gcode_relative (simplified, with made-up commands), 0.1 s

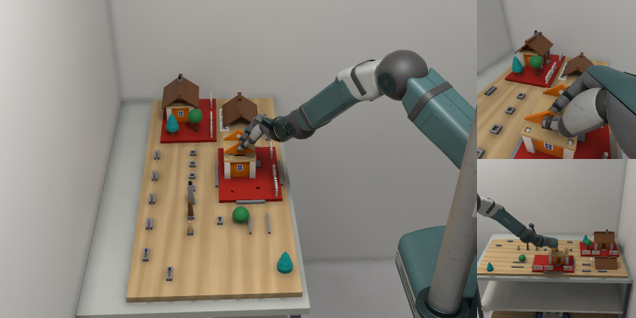R 637 486 128, 5 65 -75, 100 -6 2, 0, tips 16 38 125, 17 54 125, 6 44 69. Base. Camera -773 549 1118, 81 -3 -59, -4 -100 -1

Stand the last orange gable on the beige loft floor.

G91 G1 X-0.2 Y-0.8 Z-1.6 A0.3 B0.5 C0.0 S0.0
